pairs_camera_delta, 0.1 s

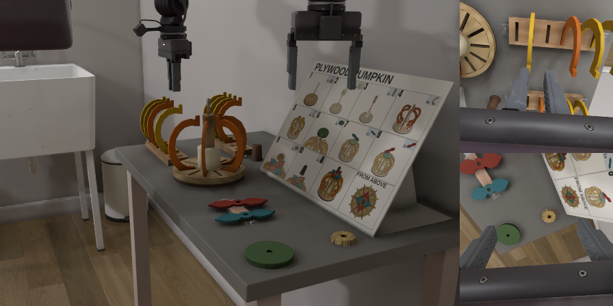R 162 -124 885, -1 96 28, 100 -1 6, 95. L -143 -173 1302, 0 96 27, -42 -25 87, 17. Base. Camera 1146, 0 -96 -28

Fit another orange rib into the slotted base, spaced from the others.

R: position x=-1 y=-1 z=+0 rotation rx=-0.1 ry=+0.0 rz=+0.0 | L: position x=-35 y=-1 z=+32 rotation rx=+0.1 ry=-0.3 rz=+0.1 | base forward=+0 left=+0 turn_left=+0.0
